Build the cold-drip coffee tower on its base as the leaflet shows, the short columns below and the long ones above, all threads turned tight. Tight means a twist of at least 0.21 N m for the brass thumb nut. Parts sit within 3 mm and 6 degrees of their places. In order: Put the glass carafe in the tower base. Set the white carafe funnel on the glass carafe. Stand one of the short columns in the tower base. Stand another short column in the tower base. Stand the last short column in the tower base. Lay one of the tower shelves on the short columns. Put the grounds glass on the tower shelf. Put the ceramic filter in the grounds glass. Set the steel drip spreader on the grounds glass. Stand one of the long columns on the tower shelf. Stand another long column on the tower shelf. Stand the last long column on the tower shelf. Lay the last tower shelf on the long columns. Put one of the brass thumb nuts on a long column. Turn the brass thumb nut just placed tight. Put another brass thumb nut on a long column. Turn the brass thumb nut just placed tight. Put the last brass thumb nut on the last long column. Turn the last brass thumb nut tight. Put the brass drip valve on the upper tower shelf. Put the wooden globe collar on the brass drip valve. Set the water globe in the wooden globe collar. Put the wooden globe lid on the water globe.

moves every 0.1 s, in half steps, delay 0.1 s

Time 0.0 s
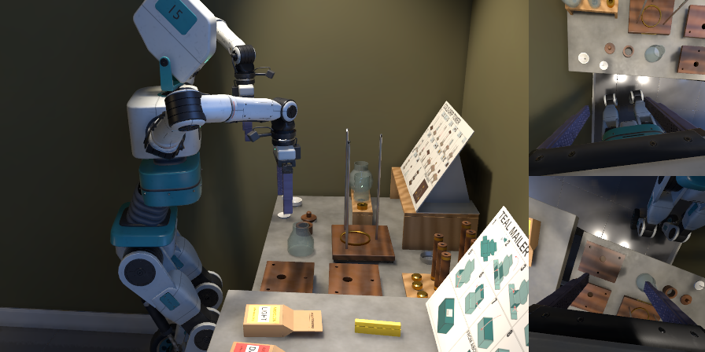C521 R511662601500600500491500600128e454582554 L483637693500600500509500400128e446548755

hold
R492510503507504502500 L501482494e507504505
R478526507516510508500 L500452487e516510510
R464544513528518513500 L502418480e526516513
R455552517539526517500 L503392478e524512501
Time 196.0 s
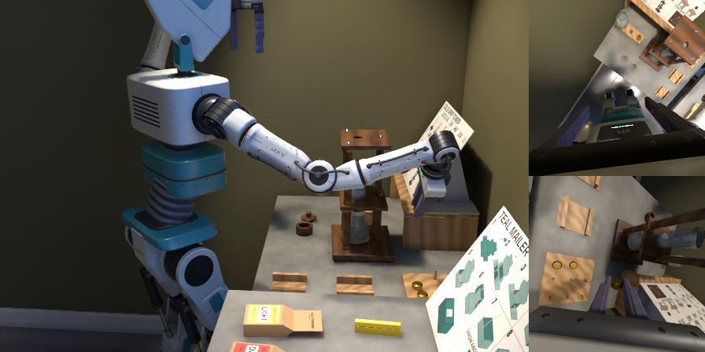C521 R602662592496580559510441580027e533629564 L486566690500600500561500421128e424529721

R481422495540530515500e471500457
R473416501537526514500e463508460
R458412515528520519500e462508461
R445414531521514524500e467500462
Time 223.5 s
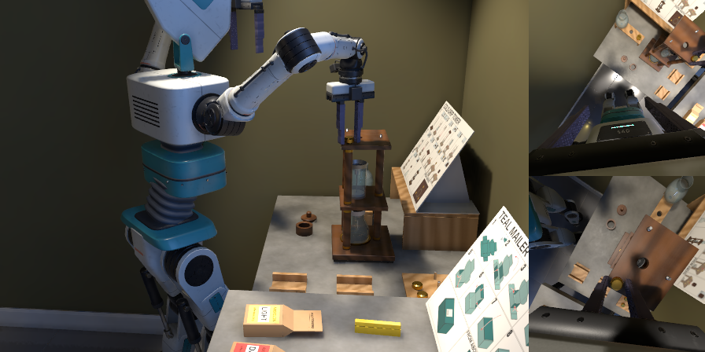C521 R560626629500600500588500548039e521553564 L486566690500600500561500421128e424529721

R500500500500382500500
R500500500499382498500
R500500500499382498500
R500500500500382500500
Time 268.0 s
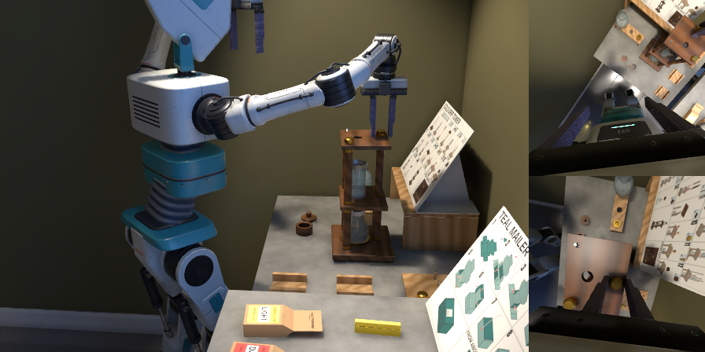C521 R586627643500600500600500505039e544577583 L486566690500600500561500421128e424529720

R500500500500390500500e499504496
R500500500500388500500
R500500500500388500500
R500500500500386500500e500502500
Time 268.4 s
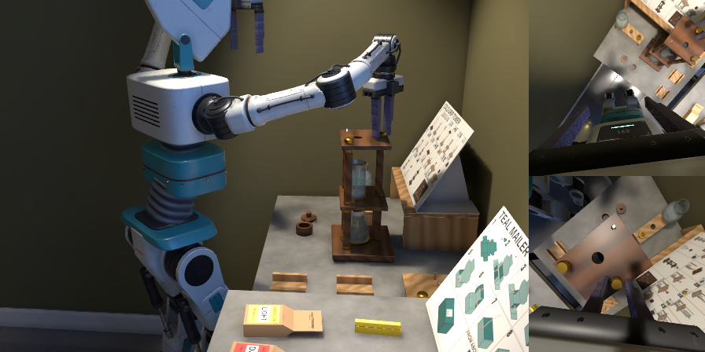C521 R586627643500600500564500577039e545578583 L486566690500600500561500421128e424529721

R500500500500386500500
R498500501500388500500
R500500500500388500500e501502502
R500500500500386500500
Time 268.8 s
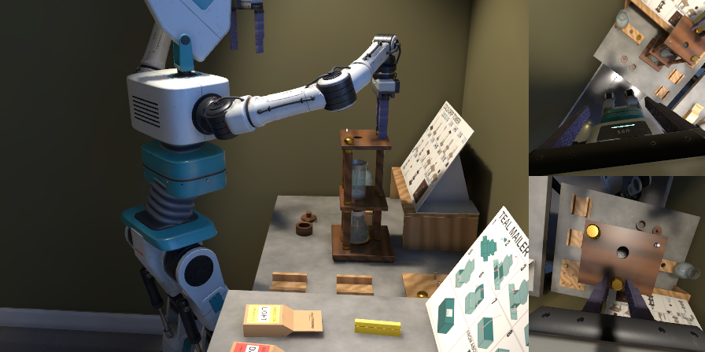C521 R586627643500600500484500599039e545579583 L486566690500600500561500421128e424529721

R500500500500386500500
R500500500499388498500
R500500500499388498500e500500500
R498500501500388500500
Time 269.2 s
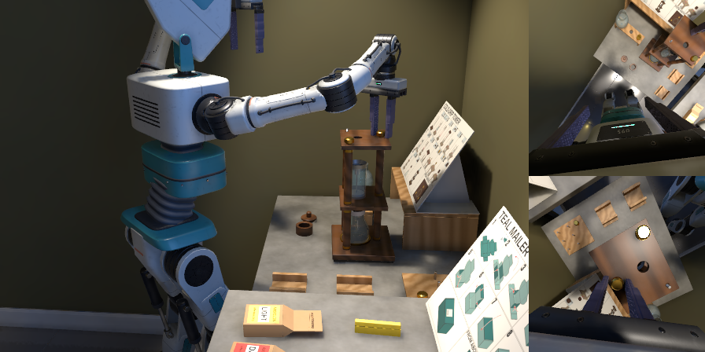C521 R586627643500600500415500553039e545580583 L486566690500600500561500421128e424529720

R498500501500386500500
R500500500500386500500e500502500
R502500499500388500500
R500500500500388500500
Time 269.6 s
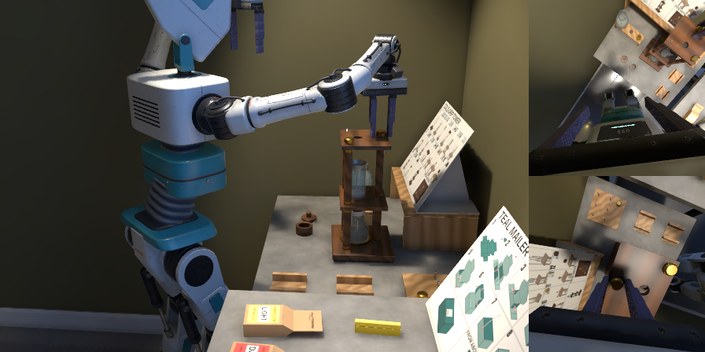C521 R586626643500600500404500471039e545581584 L486566690500600500561500421128e424529720

R499502498500388500500
R500500500502394499477e500500497
R500500500500434500500
R500498500500476500500
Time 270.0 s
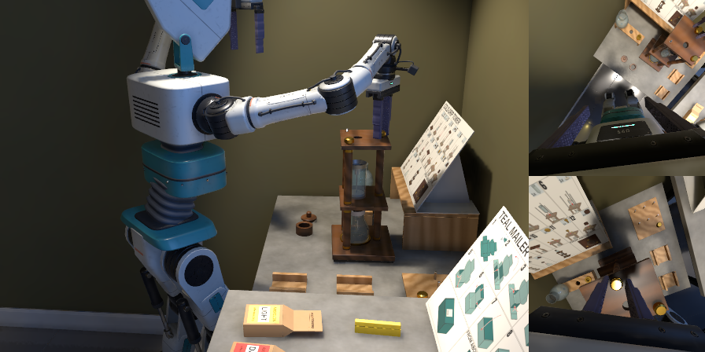C521 R586626643499600500446500416039e546581584 L486566690500600500561500421128e424529721

hold
hold
hold
hold
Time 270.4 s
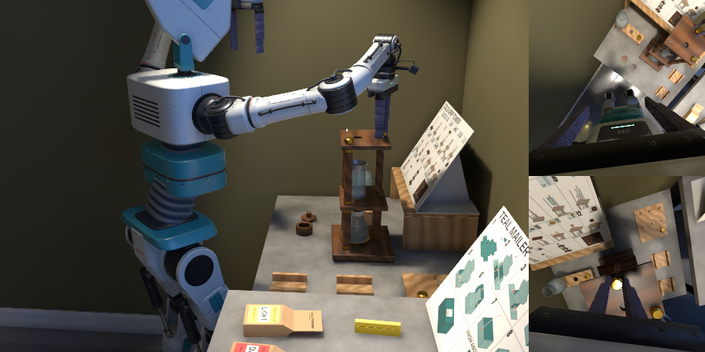C521 R586626643500600501448500415027e546581584 L486566690500600500561500421128e424529721

hold
R499500498500548500500
R499500498500596500500
R499500498500612500500e499496498
R500500500500612500500
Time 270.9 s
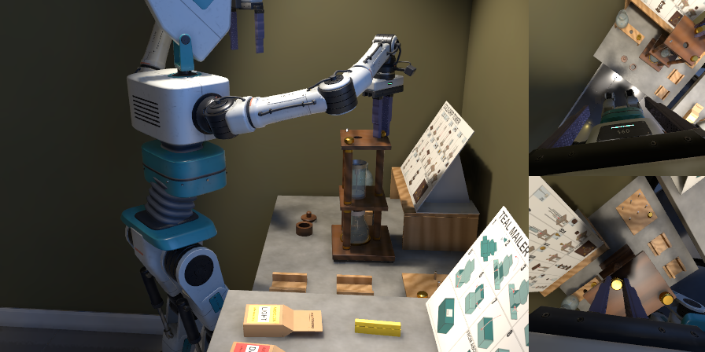C521 R586627643500600501410500456027e545581583 L486566690500600500561500421128e424529721

R500500500500614500500e498492501
R500500500500614500500
R500500500500614500500
R500500500500612500500e500492503
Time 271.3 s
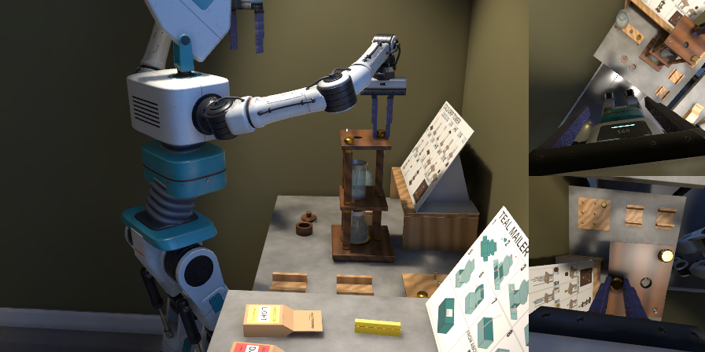C521 R586627643501600500408500539027e545580583 L486566690500600500561500421128e424529720

R502500499500612500500
R502500499501614502500
R502500499501614502500
R502500499501614502500e500490503
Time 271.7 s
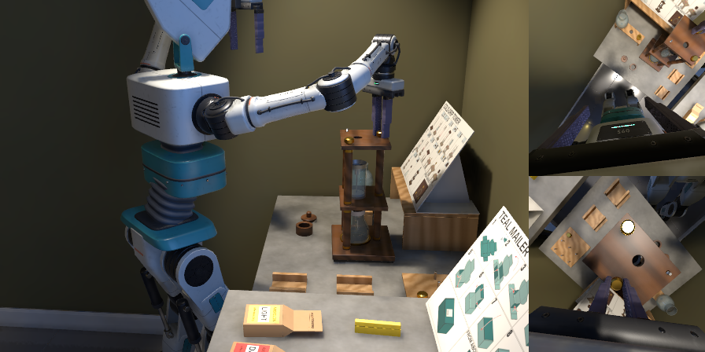C521 R586627643500600500468500595027e545580583 L486566690500600500561500421128e424529720

R502500499500612500500
R502500499500612500500
R502500499500614500500
R502500499500614500500e496490498
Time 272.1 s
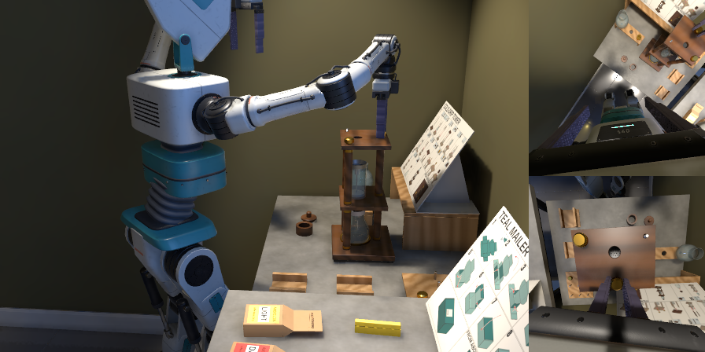C521 R586627643500600500550500586027e545579583 L486566690500600500561500421128e424529720

R503500498500614500500
R502500496500614500500
R502500496500614500500
R500500497500606500512e498494497
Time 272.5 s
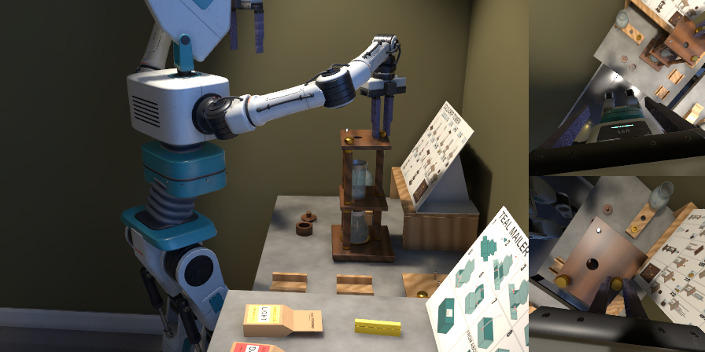C521 R586627643500600500598500519027e544577583 L486566690500600500561500421128e424529721

R500500497500566500500
hold
hold
R502500499500500500500
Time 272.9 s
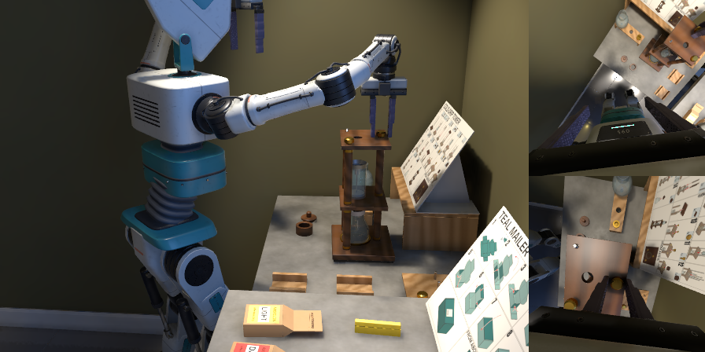C521 R586627643500600500599500490039e544576583 L486566690500600500561500421128e424529721

hold
R500500500500492500500
R500500500500452500500
R500500500500410500500
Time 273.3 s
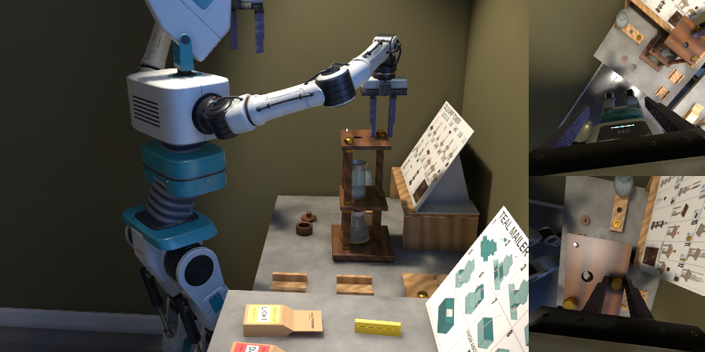C521 R586627643500600500600500505039e544577583 L486566690500600500561500421128e424529721

R501500502500390500500e500502500
R500502500500388500500
R498500501500388500500
R500500500500386500500
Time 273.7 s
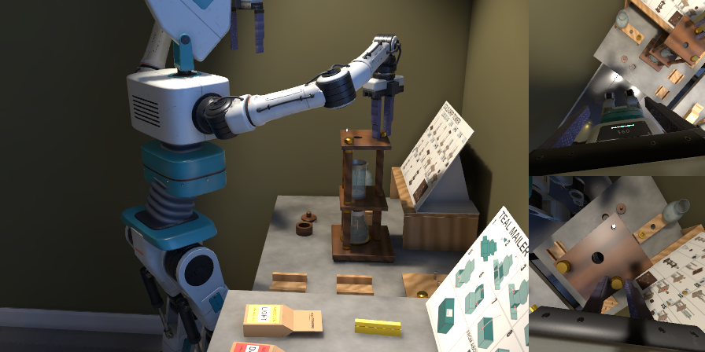C521 R586627643500600500564500577039e545578583 L486566690500600500561500421128e424529721

R500500500500386500500e500502500
R500500500500388500500
R498500501500388500500
R500500500500388500500e500502500
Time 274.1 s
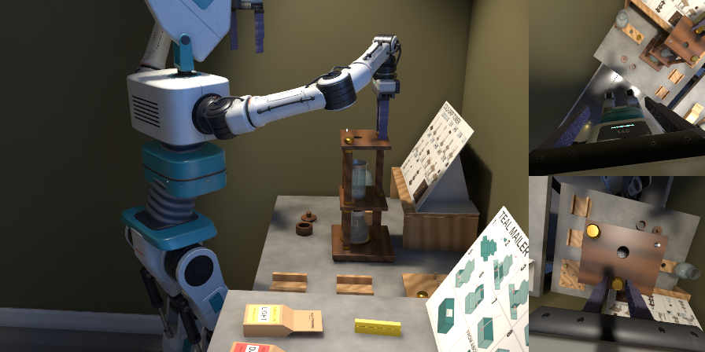C521 R586627643500600500484500599039e545579583 L486566690500600500561500421128e424529721

R500500500499386498500
R500498500499386498500
R498500501500388500500
R500500500500388500500e501498502
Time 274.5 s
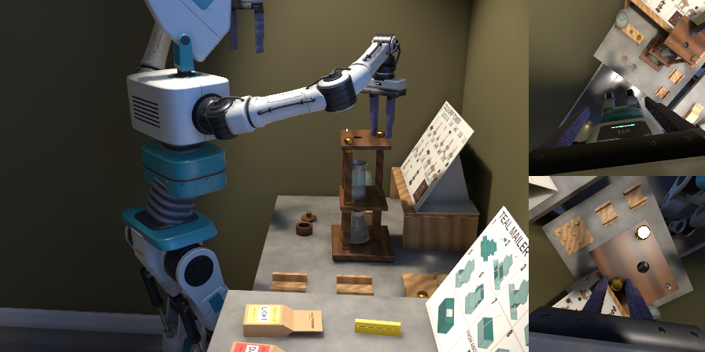C521 R586627643500600500415500553039e545580583 L486566690500600500561500421128e424529720

R500502500500386500500
R500500500500386500500
R499500498500388500500
R500500500500388500500e499500498
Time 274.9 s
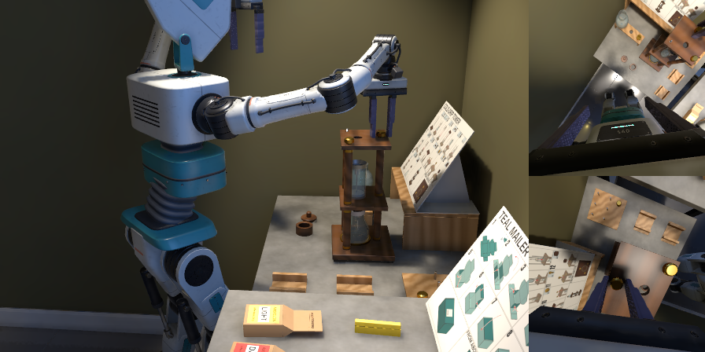C521 R586627643500600500404500471039e545581583 L486566690500600500561500421128e424529721

R500500500500388500500
R500500500500394500477
R500500500502434499500
hold
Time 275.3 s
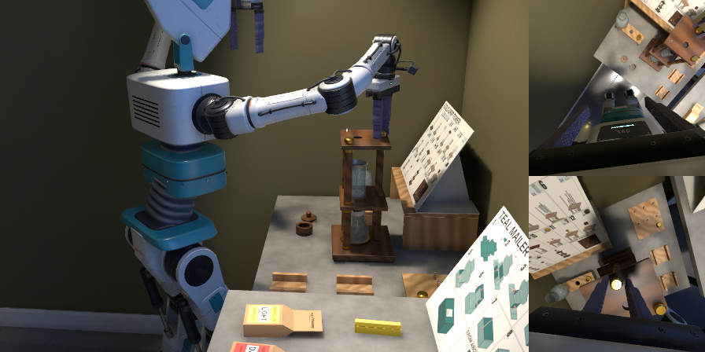C521 R586627643500600500446500416039e546582583 L486566690500600500561500421128e424529721

R500500500500498500500
R500500500
hold
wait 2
R499500498500546500500
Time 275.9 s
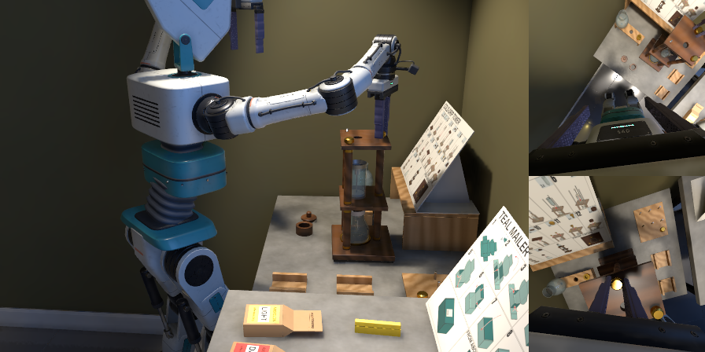C521 R586627643500600501447500415027e546582583 L486566690500600500561500421128e424529721

R499500498500594500500e499492498
R499500498498612501500
R499500498498612501500
R500500500500610500500
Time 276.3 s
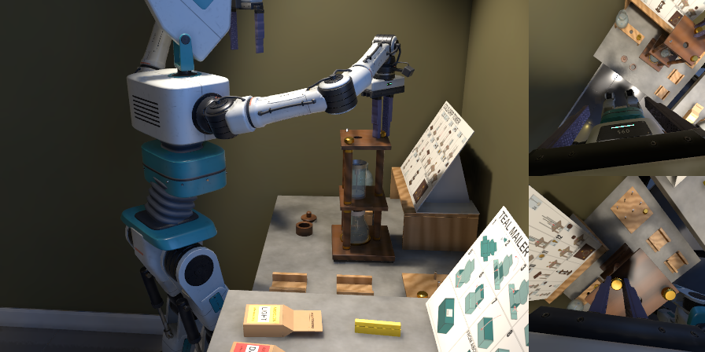C521 R586627643500600501406500465027e545581583 L486566690500600500561500421128e424529721

R500500500500612500500e497492500
R500500500500612500500
R500500500501612502500
R502500499501612502500e500492503
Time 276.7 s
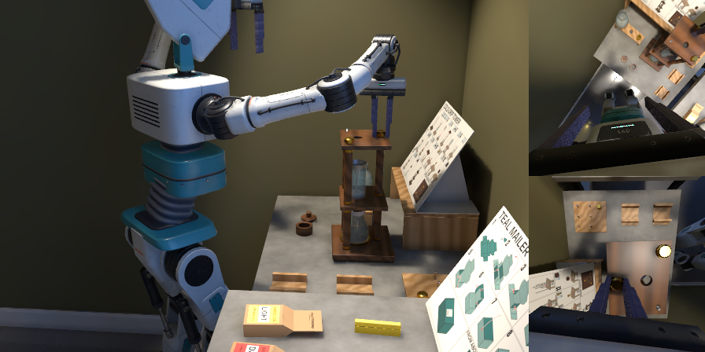C521 R586627643501600500412501547027e545580583 L486566690500600500561500421128e424529721

R502500499501612502500
R502500499501612502500
R502500499501612502500
R502500499500612500500e497492500
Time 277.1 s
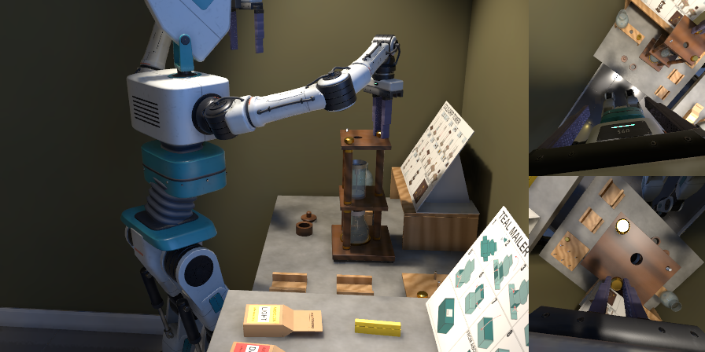C521 R586627643500600500476500597027e545579583 L486566690500600500561500421128e424529720

R502500499500610500500
R502500499500594500500
R502500499500578500500
R502500499500572500500
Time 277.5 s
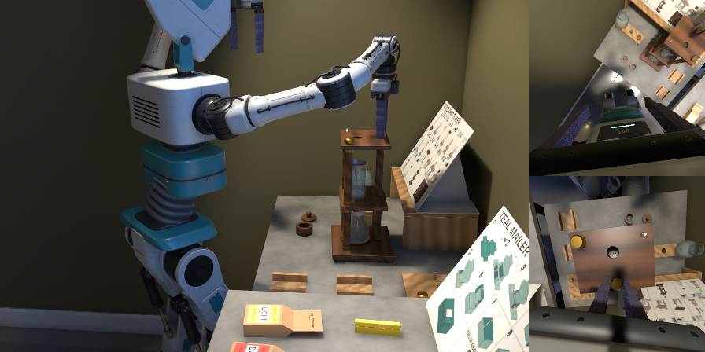C521 R586627643500600500548500588027e545578583 L486566690500600500561500421128e424529720

R502500499500572500500e496494495
R500500497500572500500
R502500499500572500500
R500500500500572500500
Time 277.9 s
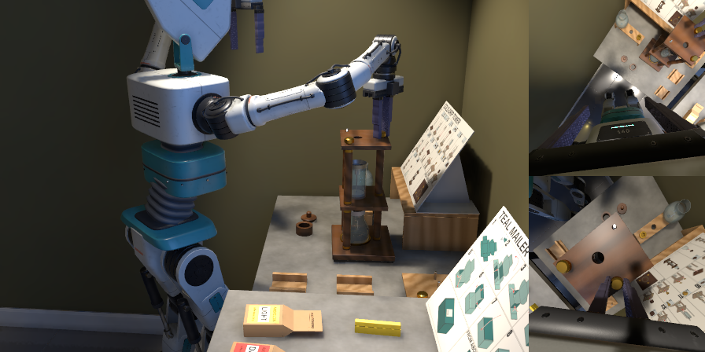C521 R586627643500600500586500552028e544578583 L486566690500600500561500421128e424529721

R500500500500570500500
R500500500500572500500e496492498
R500500500500568500500
R501500502500542500500
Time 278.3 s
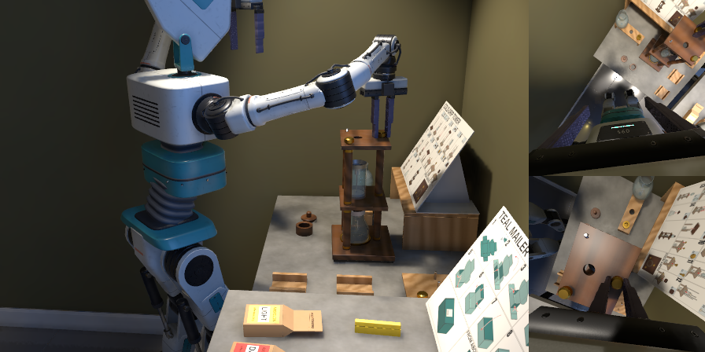C521 R586627642500600500600500502028e544577583 L486566690500600500561500421128e424529720

R501500502500516500500
hold
hold
R501500502502502499512
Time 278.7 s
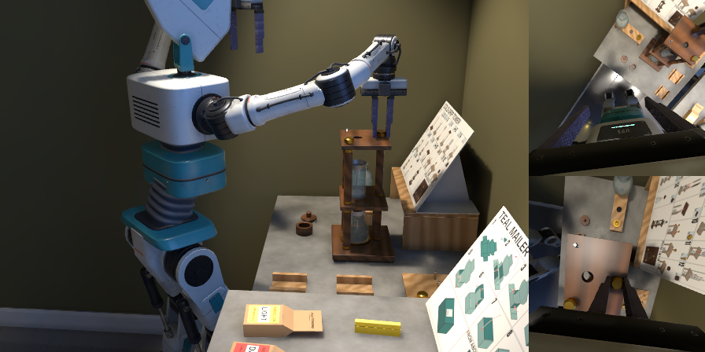C521 R586627643500600499600500490027e544577583 L486566690500600500561500421128e424529720

hold
hold
hold
hold
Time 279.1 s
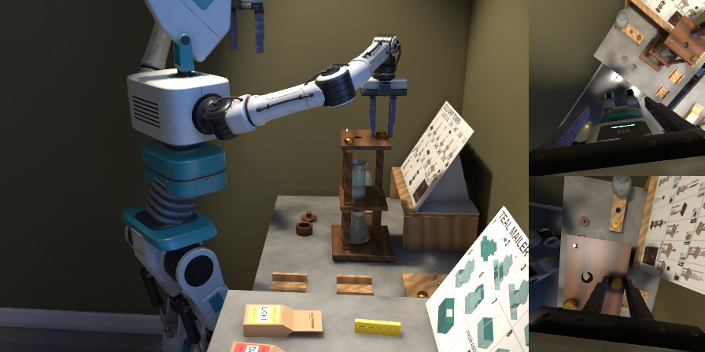C521 R586627643500600500599500489039e544577583 L486566690500600500561500421128e424529720

hold
R499472498
R502444496
R504442482500498500500
R506456462498494501500
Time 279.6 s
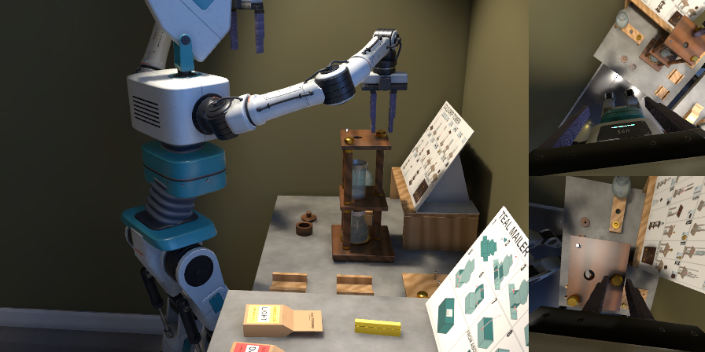C521 R587619642500600500599500490039e543574584 L486566690500600500561500421128e424529720

R516476429498482501500
R521494404500466500500e485512443
R521514397500450500500e482520435
R519526404500440500511
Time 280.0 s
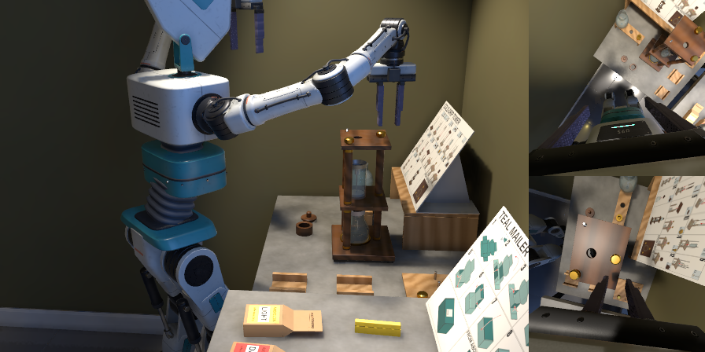C521 R590615625500600500600500509039e540576573 L486566690500600500561500421128e424529721

R517542415499436498500
R515556425499434498500
R514568433498434501500
R511574440498434501500
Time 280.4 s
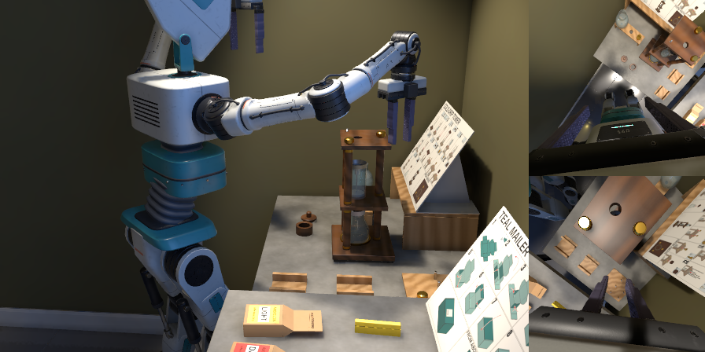C521 R593626607500600500584500554050e537584563 L486566690500600500561500421128e424529721

R512580447499434498500
R510582451500432500500
R510582451500432500500
R510584454500434500500
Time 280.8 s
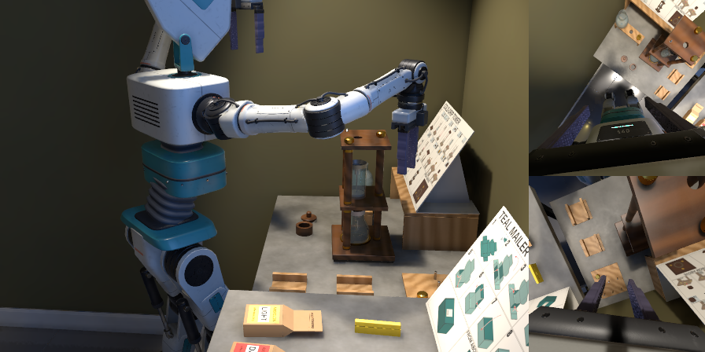C521 R596643596500600500547500588050e533592555 L486566690500600500561500421128e424529721

R510584454499434498500
R510584454499434498500
R510584454500434500500
R508584455500434500500
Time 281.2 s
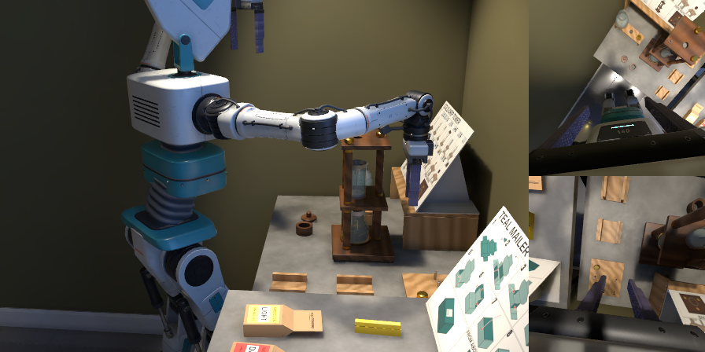C521 R598662586500600500499500600050e531597552 L486566690500600500561500421128e424529721

R508584455502434499500
R510584454502434499500
R510584454499434498500e502506503
R510586454499436498500e509506508
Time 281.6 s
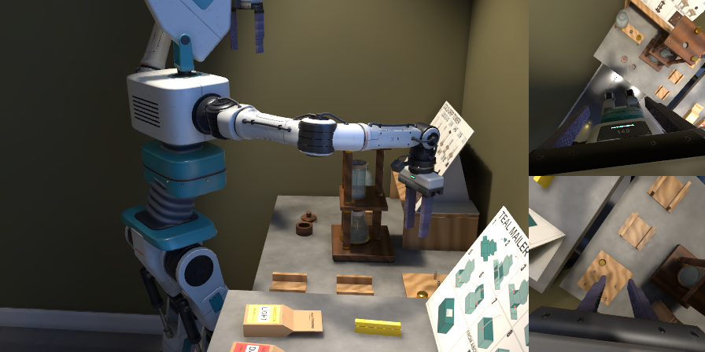C521 R599680576499600500452499587050e530599551 L486566690500600500561500421128e424529721

R510586454499444498500e514510514
R510584454500456497500e516514518
R509570463502472499500
R508552471500486500500
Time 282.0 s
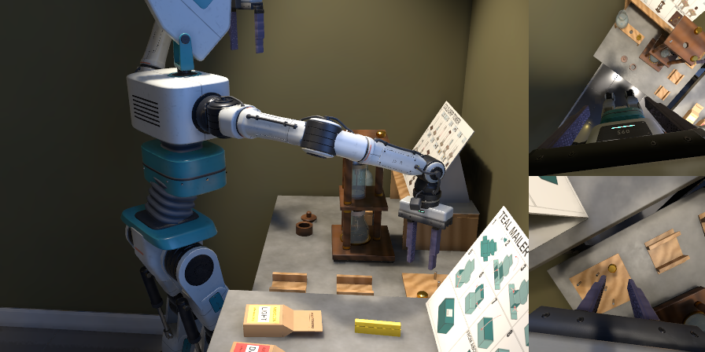C521 R601699566500600500423500563050e534602556 L486566690500600500561500421128e424528721

R504526486499496498500
R502508496
hold
hold
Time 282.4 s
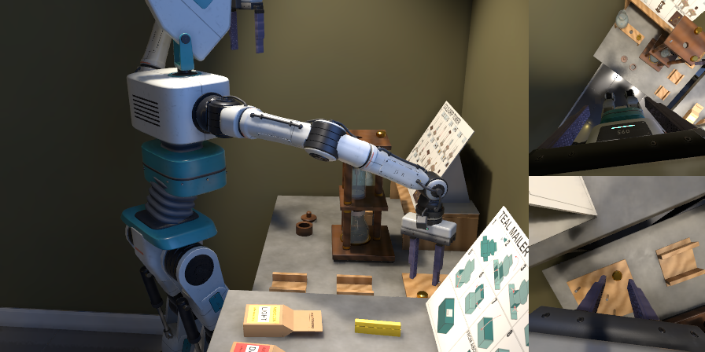C521 R602704563500600500420500561050e535603557 L486566690500600500561500421128e424528721

hold
hold
hold
R498516501
R498536501
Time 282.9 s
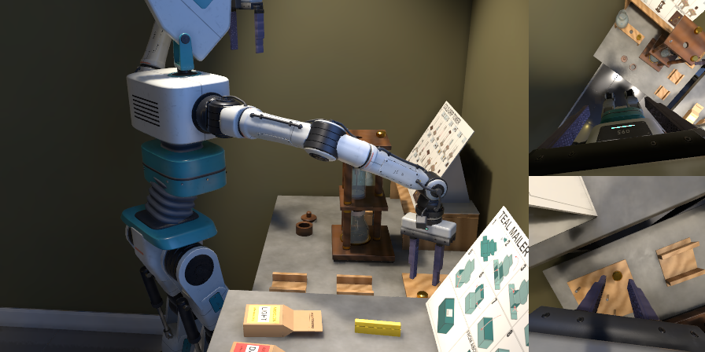C521 R602705563500600500421500561050e535604558 L486566690500600500561500421128e424528721

R500544500
R500542500
R500538500
R500534503
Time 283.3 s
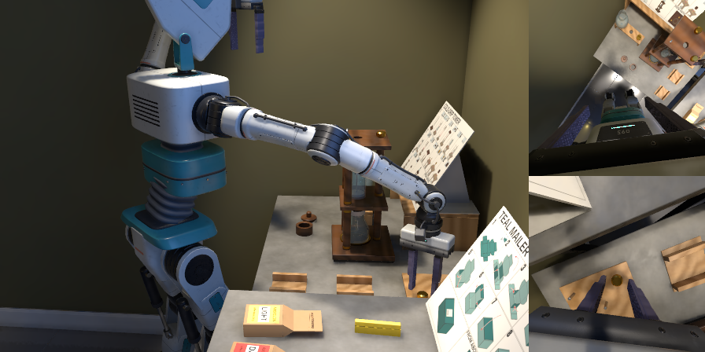C521 R602715563500600500421500561050e538608562 L486566690500600500561500421128e424528721

R500520500
hold
hold
R500500500500500500469
hold
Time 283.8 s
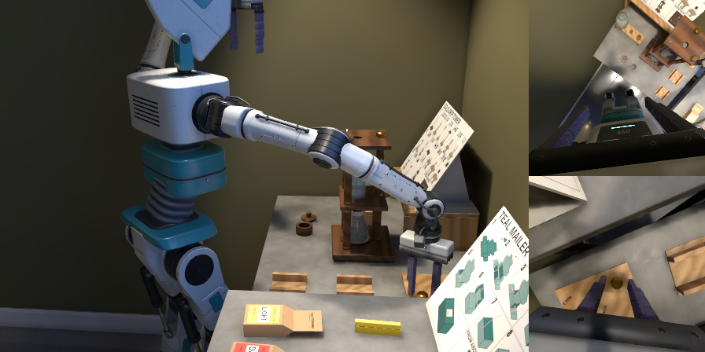C521 R602717563500600500421500561050e538610563 L486566690500600500561500421128e424528721

hold
hold
hold
hold
